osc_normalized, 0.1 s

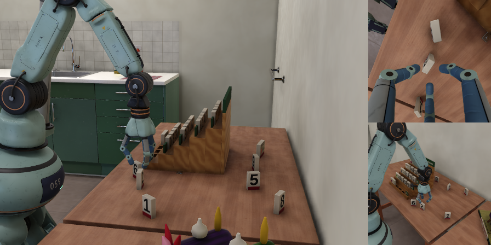R 366 9 913, -1 1 -100, 100 9 0, 45, tips 0 -31 146, 26 16 146, -26 15 146. Base. Camera 716 -1131 1333, -18 96 -24, 98 18 0

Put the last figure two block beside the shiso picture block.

[0.005, -0.001, -0.044, -0.002, 0.014, 0.015, 0.36, 0.000, 0.000, 0.000, 0.000, 0.000, 0.000, 0.000, 0.000, 0.000, 0.000, 0.000, 0.000]
